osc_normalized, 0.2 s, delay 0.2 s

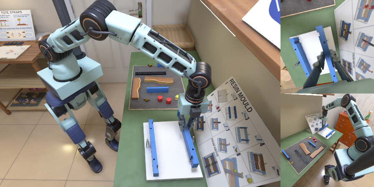R 647 170 126, 0 0 -100, 73 69 0, 20. Base. Camera 765 -233 709, -49 52 -70, 76 65 -4

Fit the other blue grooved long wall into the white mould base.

[0.004, -0.003, -0.039, 0.006, 0.001, -0.005, 0.85, 0.000, 0.000, 0.000]
